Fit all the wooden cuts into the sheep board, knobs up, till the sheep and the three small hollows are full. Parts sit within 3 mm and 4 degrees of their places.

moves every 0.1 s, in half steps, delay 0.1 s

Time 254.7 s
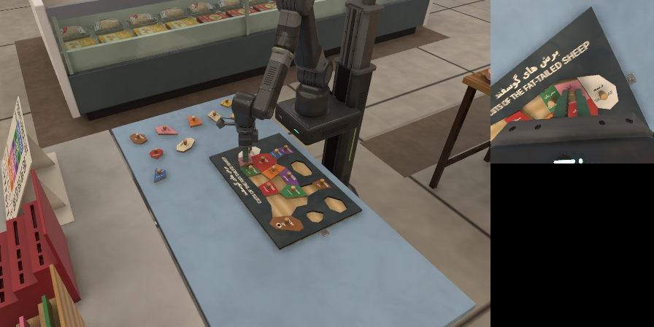C540 R498728530500600500500500600013e539594566

R500502500
R499504501500496500500
R499508501
R501512501
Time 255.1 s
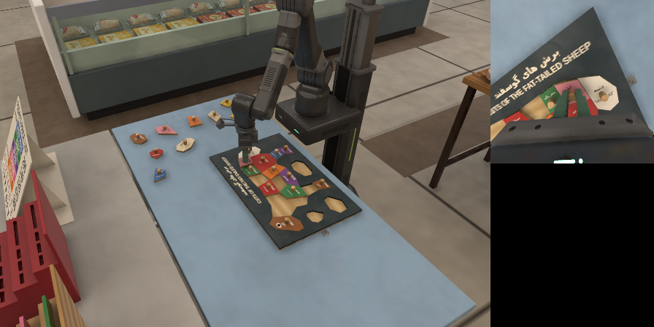C540 R498729530500600500498500600013e538595565

R501512501
R500510503
R500506503
R501502501499500501500
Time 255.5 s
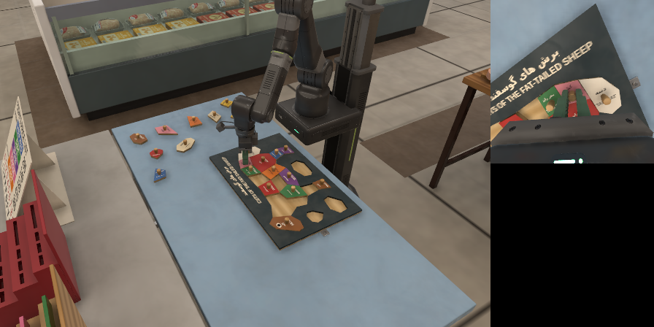C540 R498731530500600500498500600013e537596564

hold
hold
R499500501500500500515
hold
hold
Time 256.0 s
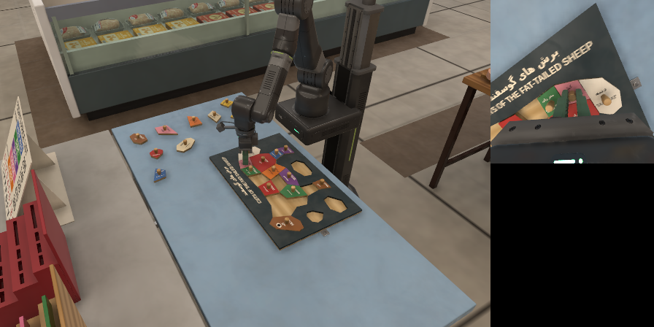C540 R498731530500600500498500600013e537596564

hold
hold
hold
R501476501
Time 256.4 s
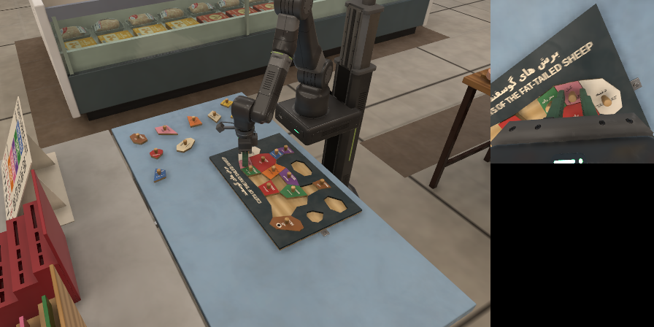C540 R498732530500600500498500600028e537596564

R496454504500502500500
R468448522500510500500
R437458538500518500500
R415474550500522500500
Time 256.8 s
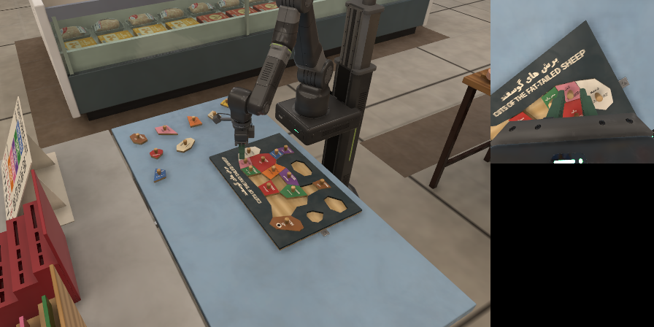C540 R491722533500600500505500600028e537592571

R407488552500524500500
R405496554500526500500
R407498552500526500500
R407500552500526500500
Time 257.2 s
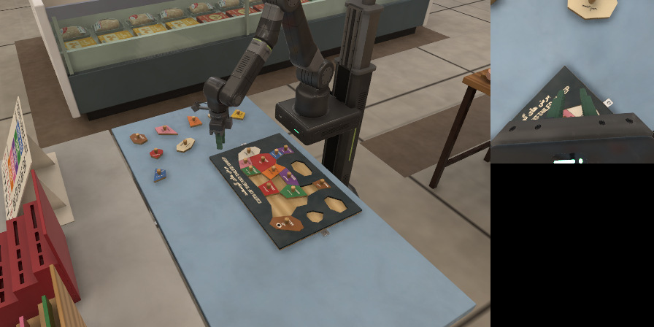C540 R470721544500600499524500597028e525595576

R405500554501526501500
R405500554501526501500
R408500551501524501500
R418506547500522500500
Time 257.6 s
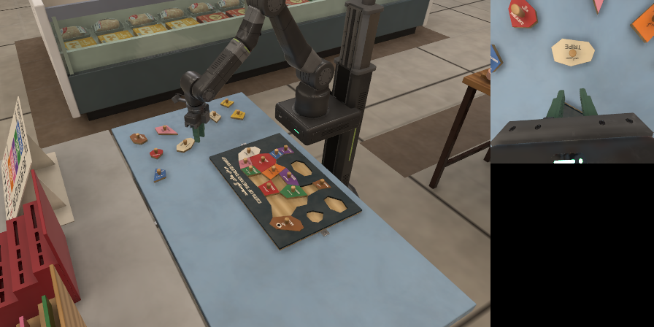C540 R449721556500600500542500591028e513600580

R432514539500518500500
R455520526501512501500
R477522513501508501500
R491514505
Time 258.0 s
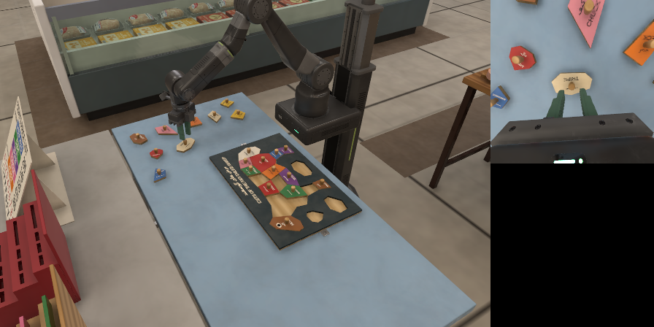C540 R438725562501600500551499586028e505606581

hold
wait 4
R503498500
hold
hold
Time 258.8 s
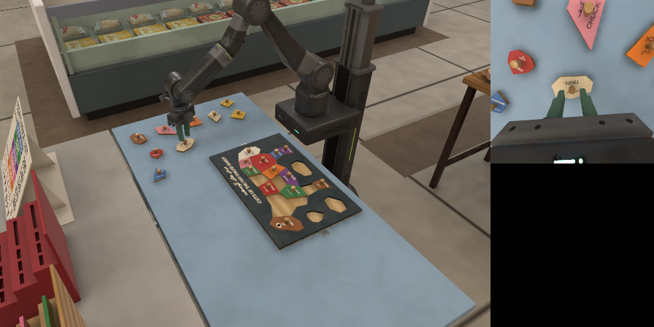C540 R438726562500600500551499586028e505606581

R501500499
hold
R503502500
R501516501
R501530501
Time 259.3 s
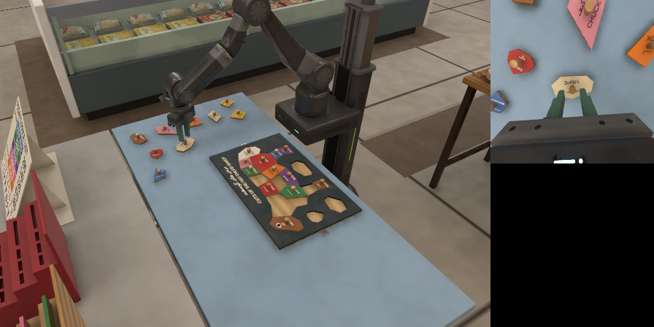C540 R438727561500600500551500586028e504607580

R501532501
R501522501499500501500
R501512501
hold
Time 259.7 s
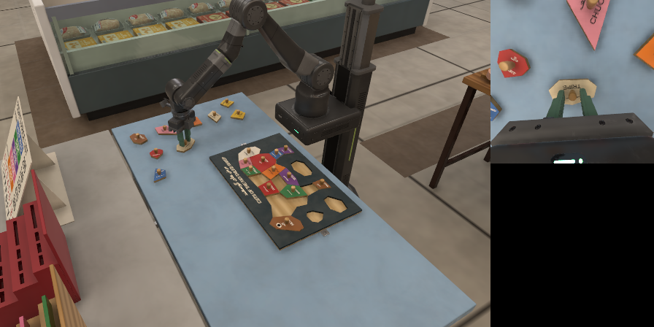C540 R438733562500600500551500586028e502609579

hold
R501498501500500500472
hold
hold
hold
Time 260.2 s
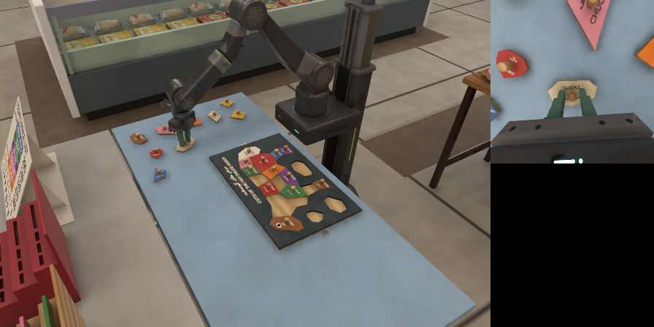C540 R437733562500600500551500586014e502610579

hold
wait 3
R503476500
R509454497500504500500
R533440488500516500500
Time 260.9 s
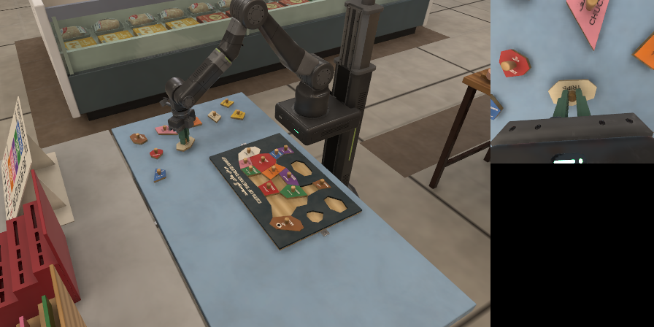C540 R438728561500600500552500585013e504607580

R560440479500532500500
R583450471500544500500
R596468467500550500500
R600482466500554500500
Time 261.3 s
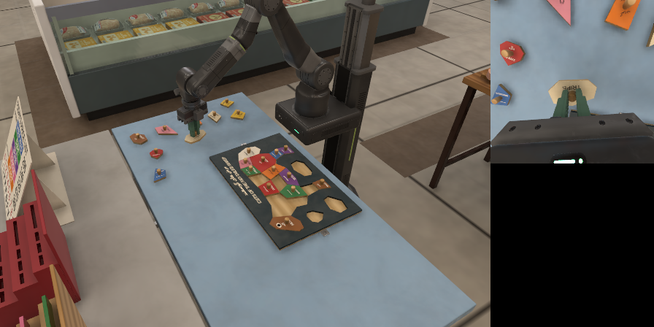C540 R454718556499600500575501566013e518597581

R601490465500554500500
R603494466499554499500
R603496466500556497500
R601498468501556499500
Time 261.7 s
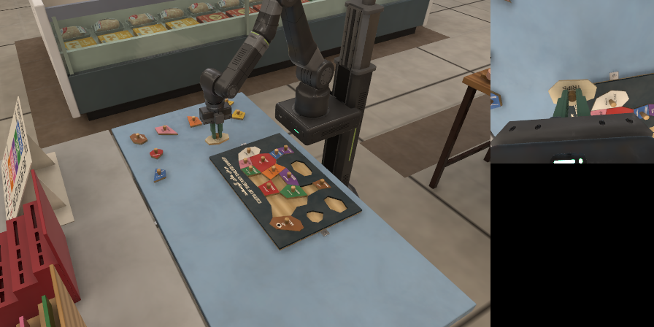C540 R477717548500600500596500529013e531590580

R601500465500554500500
R601498465497554500500
R603498466499556499500
R601498468499556499500
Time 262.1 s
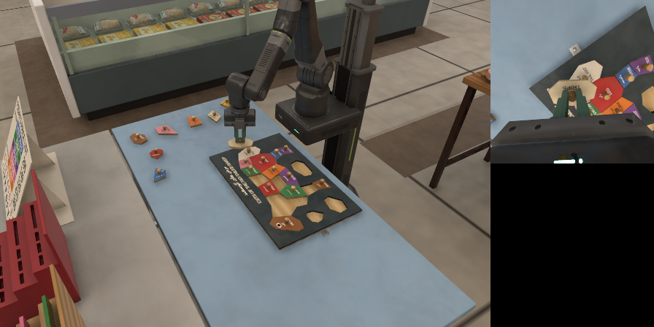C540 R496717541499600500600501494013e541587579

R600498466499556499500
R601498465499556499500
R601500465500556500500
R601500465500554500500
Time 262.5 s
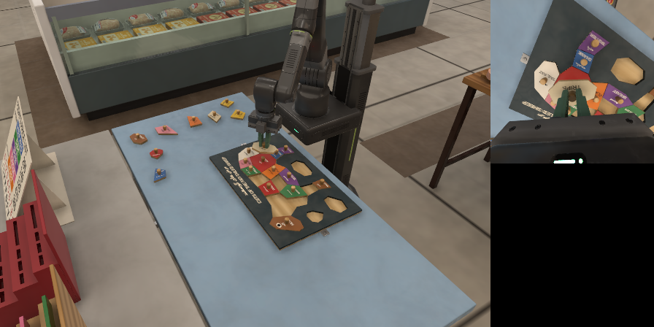C540 R521717533499600501586501449013e555585577

R601500465499554499500
R600506466499556499500
R594514466499554499500
R576528473499542499500
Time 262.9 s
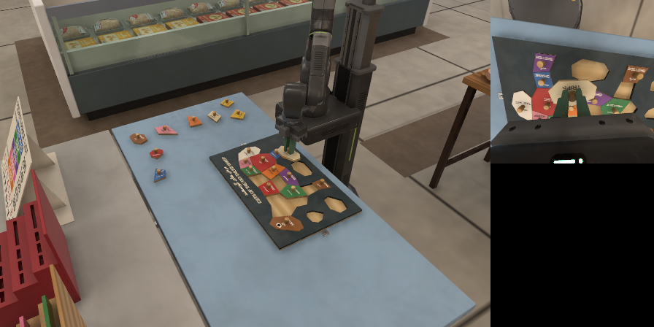C540 R543718525499600501558501419013e565585574

R554540482499530499500
R527544491499516499500
R507534496
R499518501
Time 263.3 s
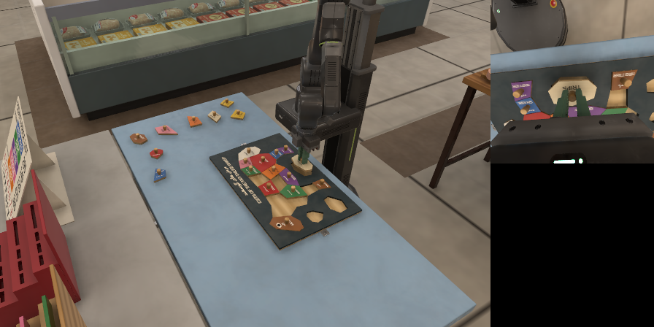C540 R550727522499600500546500411013e568589566

hold
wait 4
R499500501
hold
hold
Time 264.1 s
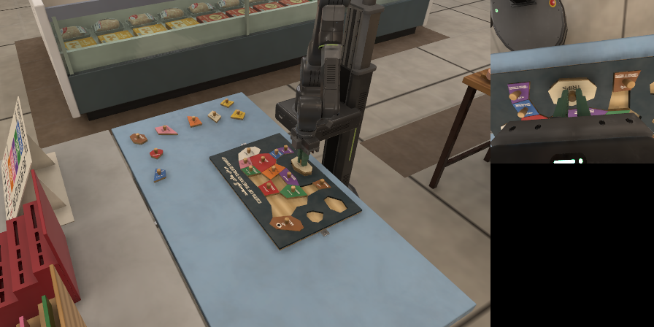C540 R550728523500600500547500411013e568589565

hold
R499502501
R499506501
R500510503
R500512503
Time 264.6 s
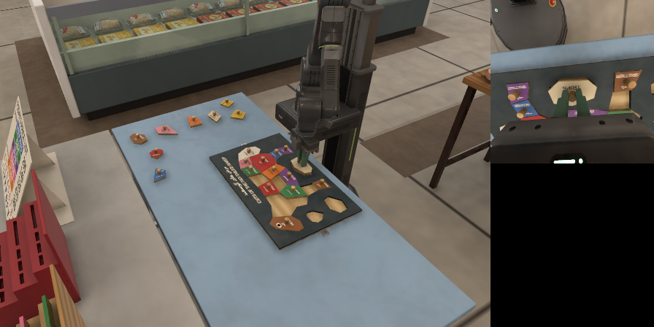C540 R550729522500600500547500411013e568590564

R500512503
R500512503
hold
hold
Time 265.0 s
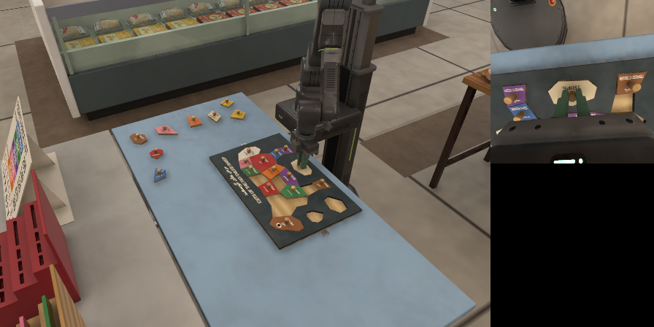C540 R550731523500600500547500411013e568591562

R501502501500500500515
hold
hold
R499502501
hold
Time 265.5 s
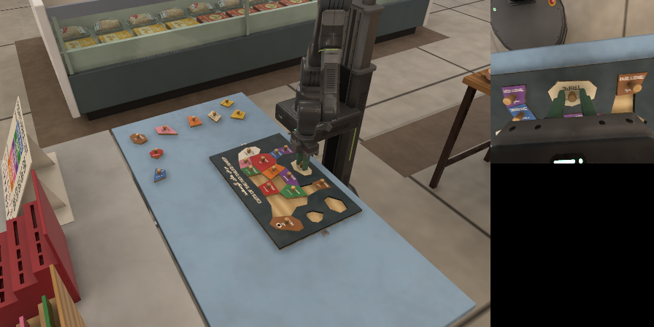C540 R550732523500600500547500411028e568591562

hold
hold
R500476503
R496456507
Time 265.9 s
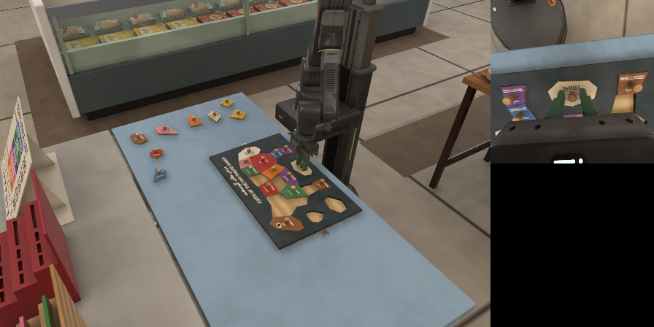C540 R550730523500600500547500411028e568590564

R478448529
R456456552
R440472570
R433488577
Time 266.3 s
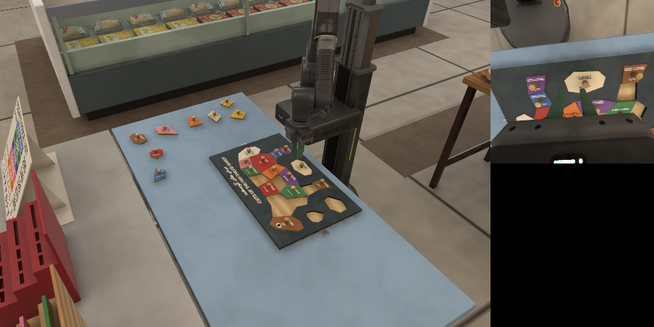C540 R541721532500600500547500411028e564584576

R431496581
R431498584
R432500586
R434500584
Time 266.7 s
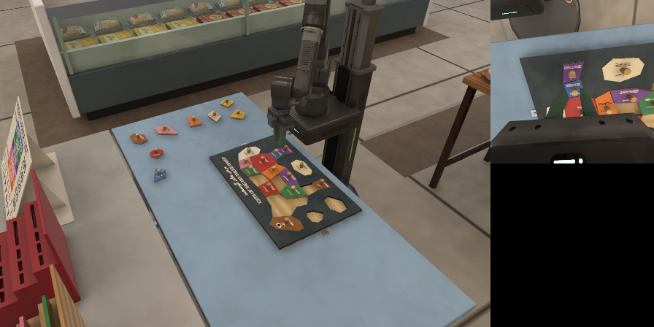C540 R526721550500600499547500411028e557582585

R437500587
R439500587
R442500590
R444500592
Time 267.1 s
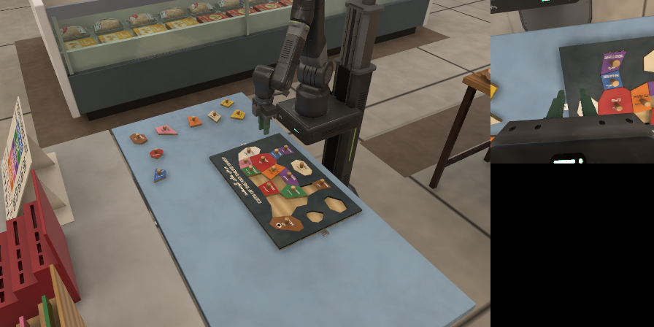C540 R513721569500600499547499411028e550581592

R446500595
R449500595
R452500595503500500500
R453500596
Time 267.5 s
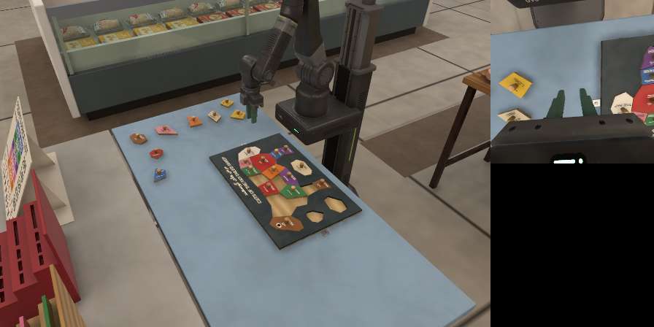C540 R502721589500600499546499411028e544580600

R455502598
R459502596
R464508587
R471514571
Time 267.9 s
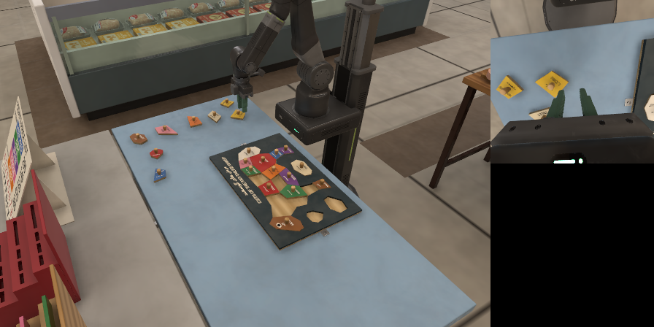C540 R493721610500600500546499411028e537581607

R479522547
R488524525
R495516510500500500500
hold
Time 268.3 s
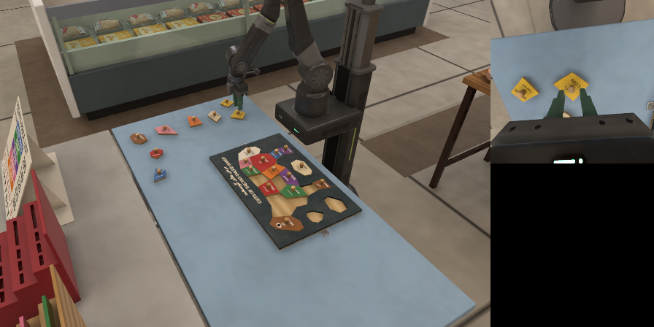C540 R490726616500600500547500412028e529584609

hold
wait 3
R501500499
R503500497
hold
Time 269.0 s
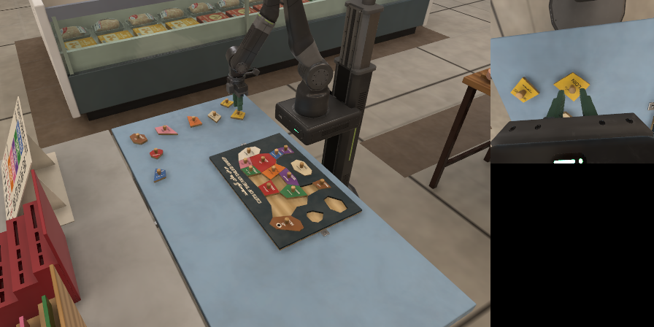C540 R490726616500600500546500411028e529584609

hold
hold
R501518501
R500534503
R499534501
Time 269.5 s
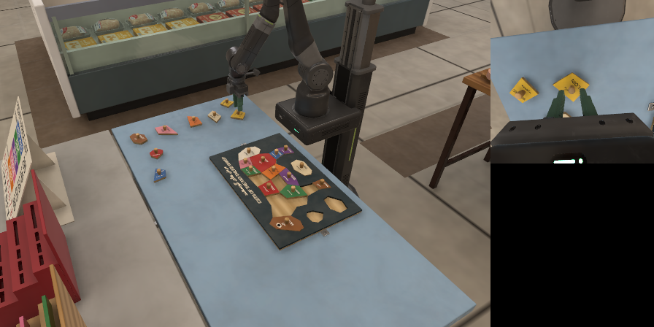C540 R490729616500600500546500411028e525586608

R500524500
R503512500
hold
hold
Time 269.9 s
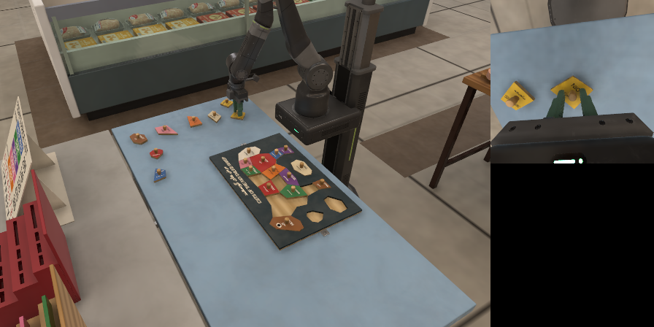C540 R490733617500600500546500411028e521588607

R500498500501500501472
hold
R501500499500500500500
hold
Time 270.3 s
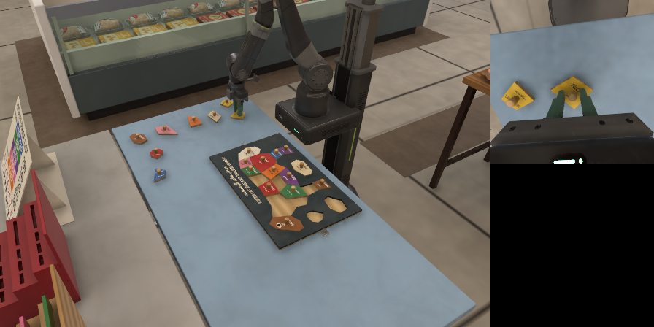C540 R490733616500600500546500411028e521588607

hold
hold
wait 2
R501476499
R502452493500498500500
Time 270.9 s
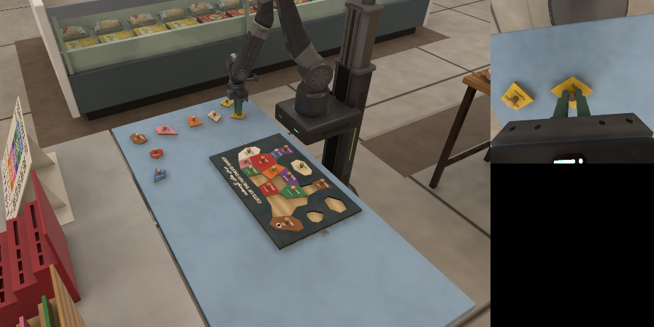C540 R490733616500600500546500411013e523587607

R509440466500492500500
R513440435500484500500
R517454410500478500500
R520470399500474500500
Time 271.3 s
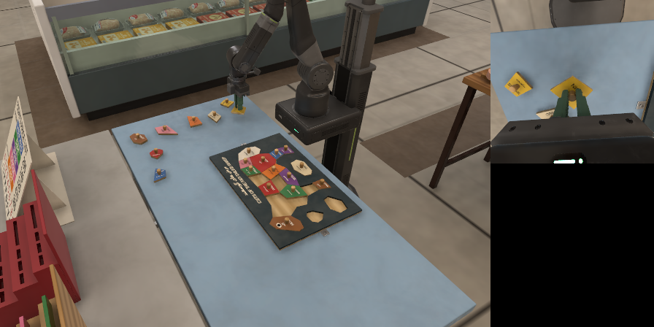C540 R491720607500600501554501416013e539581605

R520484393499474499500
R520490390499474499500
R520496390499472499500
R520500390497472500500
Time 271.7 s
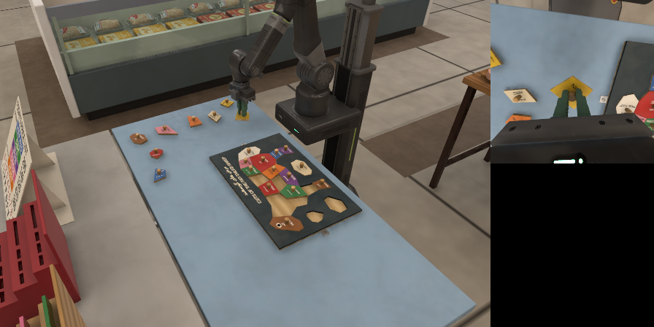C540 R496717583500600501569501428013e544581597

R520500390497474500500
R520500390499474499500
R520502390499472499500
R520502390499472499500
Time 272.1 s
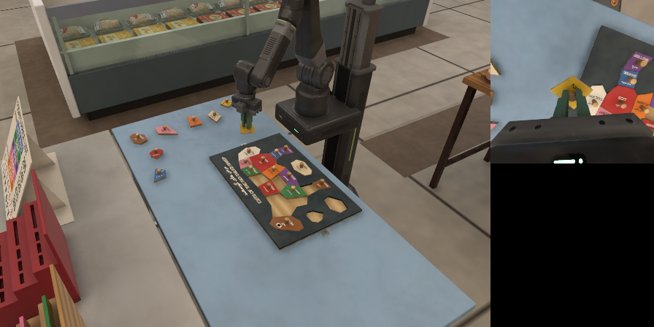C540 R500717560500600501582501443013e546583587

R519500392499474499500
R519500392497474500500
R520502390499472501500
R520502390500472500500
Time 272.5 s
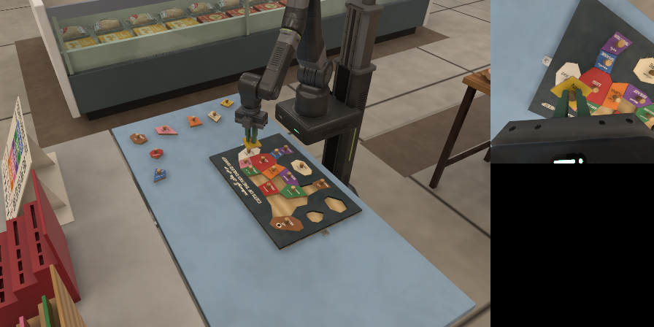C540 R505717536500600501592500461013e547587575

R520506393499474499500
R519514397499474499500
R515530417499478499500
R510542441499486501500
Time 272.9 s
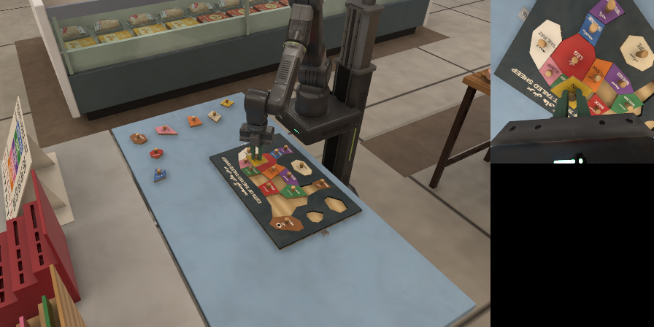C540 R509719513500600501598500480013e547594562

R505542470497494500500
R503534492
R500518503
R501506504
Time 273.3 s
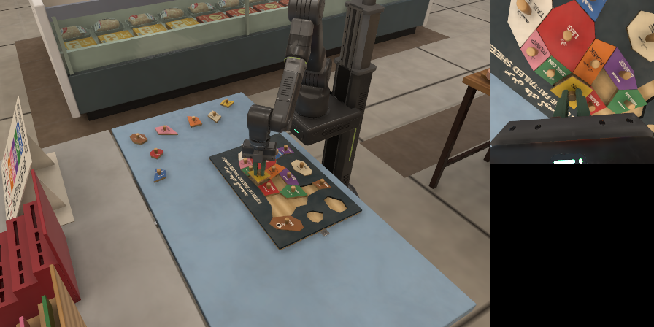C540 R510728507500600500599500484013e546599555

hold
hold
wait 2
R498496504
hold
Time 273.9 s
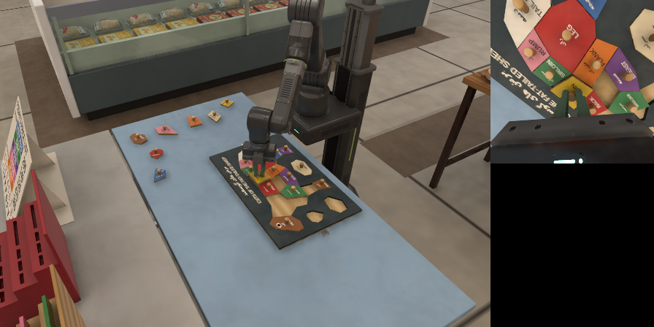C540 R510728507500600500599500484013e546599555

hold
R501498504
hold
hold
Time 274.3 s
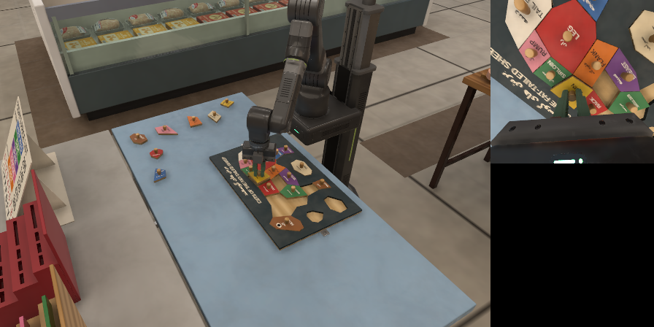C540 R510728508500600500599500484013e546599556

R501502501500498500500
R501506501
R500510503
R500512503
R500512503
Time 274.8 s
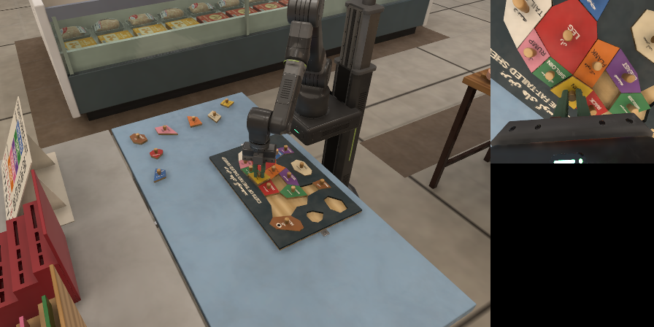C540 R510730507500600500599500485013e545600554

R500510503
hold
R501500501
hold
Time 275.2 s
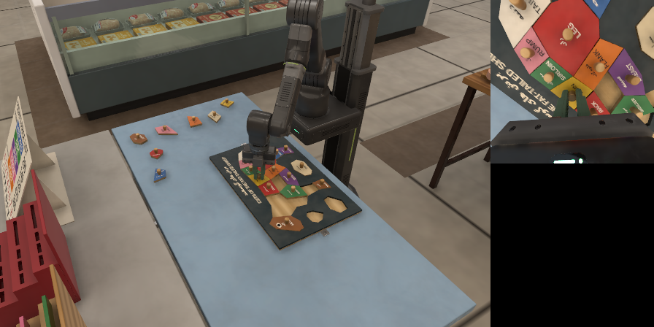C540 R510732507500600500599500485013e545601553

hold
R501500501500500500515
hold
hold
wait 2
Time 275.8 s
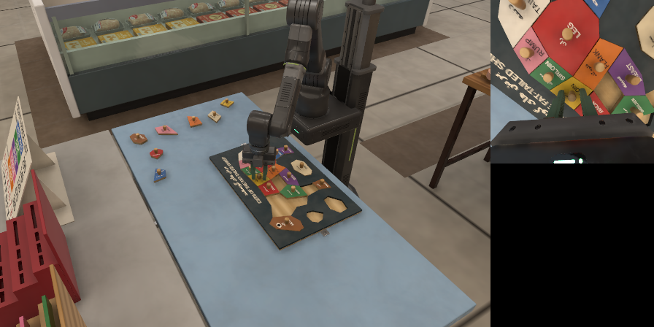C540 R510732507500600501599500485028e545601553

hold
R500498503
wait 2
R500476503
R493454504
R463448507
R429456509
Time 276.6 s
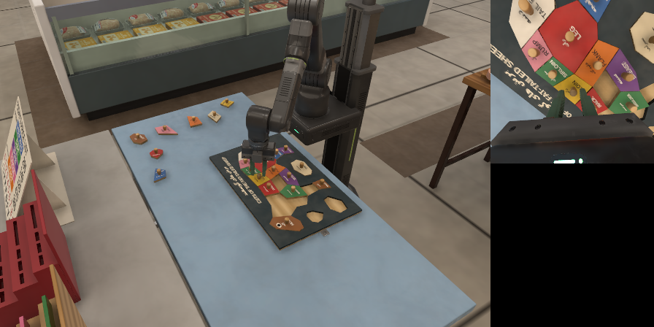C540 R507724508500600500599500485028e545598558

R406472511
R396488513
R392498514
R392498514
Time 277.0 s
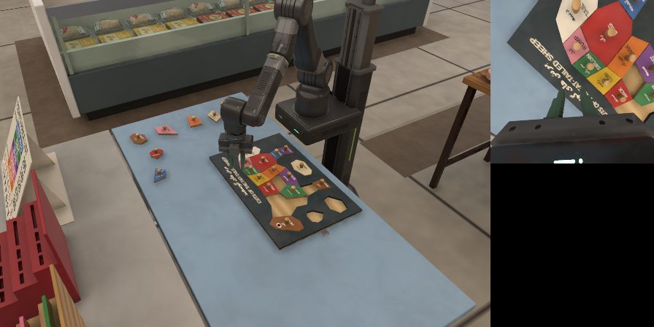C540 R485721510501600500599499485028e534601559

R395498514
R395498514
R392498514
R392500514
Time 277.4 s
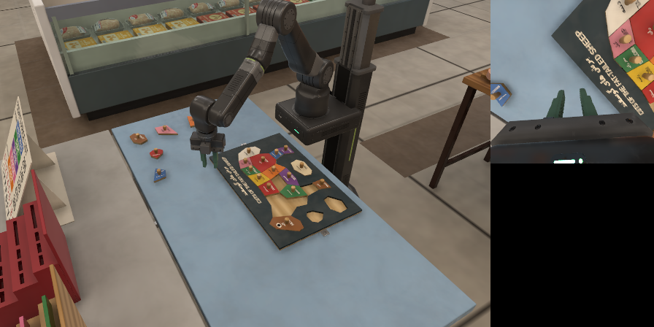C540 R464721512501600501599499485028e524606559

R394500512
R394498512
R394498512
R396500513
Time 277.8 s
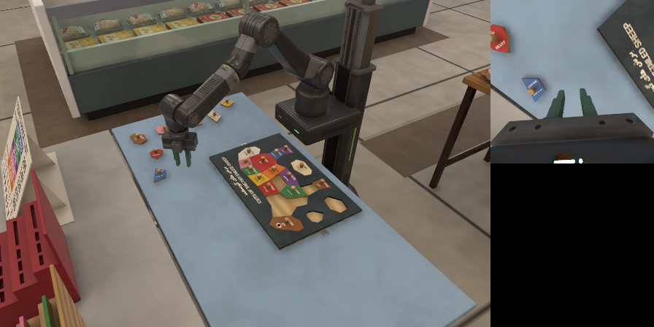C540 R437721515501600501599499485028e507620558

R408508513
R425514511
R449520507
R472522505
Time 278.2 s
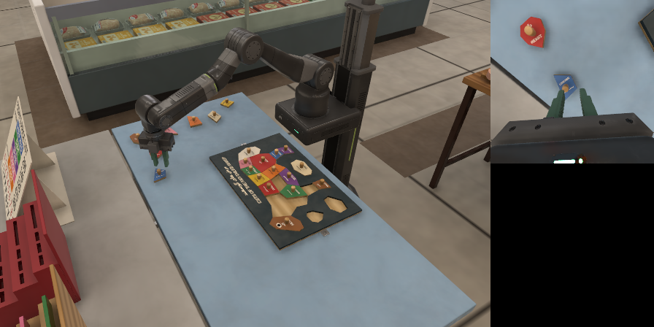C540 R420724516501600501599499485028e497632558

R490514501
hold
hold
R501498501499500501500
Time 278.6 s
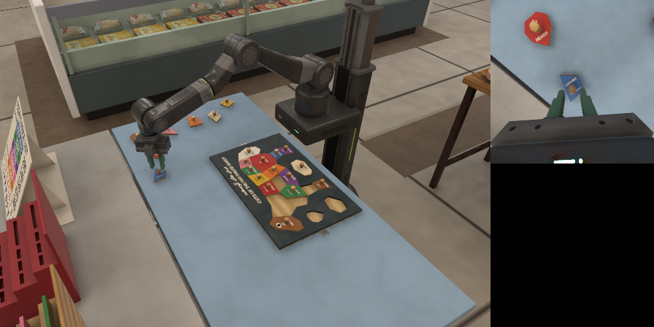C540 R419726516500600500599500485028e495634558

hold
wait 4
R503498500
hold
hold
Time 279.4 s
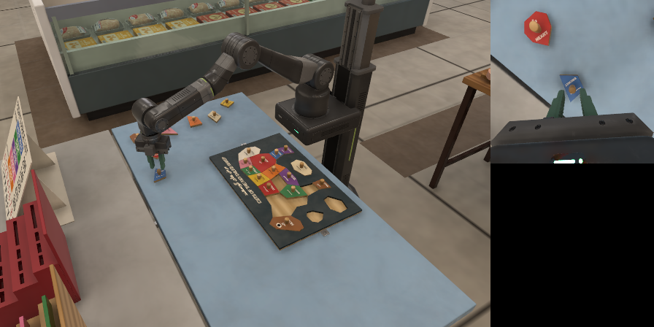C540 R419726516500600500599500485028e496634558

hold
R503516503
R501534504
R500534503
R501522501
